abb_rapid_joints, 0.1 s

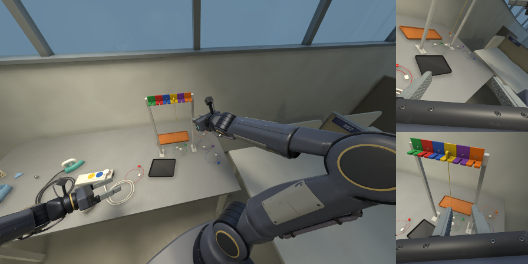R joints -11 -13 -22 122 116 -6 31, 474 -351 433, 89 -7 -44, -2 -99 12, 34. L joints 8 39 -9 103 66 67 64, 486 96 253, 16 -93 -32, -86 -29 42, 110. Torso joints 532. Camera 41 -48 814, 61 -43 -66, -57 -82 0
T_ROB_R: MoveAbsJ [-11.2,-13.4,-22.4,122.4,116.5,-5.5,30.5], vmax, fine, tool0;
T_ROB_R: g_MoveTo 34.4;
T_ROB_L: MoveAbsJ [8.3,39.0,-8.7,103.3,66.0,66.7,63.8], vmax, fine, tool0;
T_ROB_L: g_MoveTo 110.0;
Set_torso [532.4];

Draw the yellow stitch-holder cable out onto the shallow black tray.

T_ROB_R: MoveAbsJ [-18.2,-6.9,-20.3,110.6,125.8,-20.5,29.8], vmax, fine, tool0;
